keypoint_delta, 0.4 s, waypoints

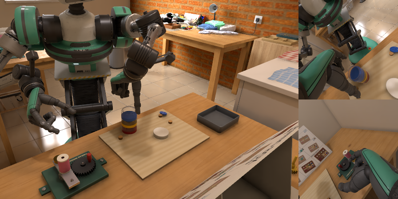R -236 366 541, 89 42 -17, -26 16 -95, 47, tips 15 5 124, 15 89 125, 6 44 74, -10 40 66, -22 39 60. L -53 358 648, -1 100 1, 52 1 -85, 71, tips 15 12 123, 15 -104 124, 6 -43 76, -10 -40 66, -22 -39 59. Base. Camera 478, 2 47 88, 100 -4 0

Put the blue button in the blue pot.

R500500500i500501500m500500500r500500500l501500500 L512497509509500536500500475t500485502i500514501m500500498r500500500l500500500 B500500500
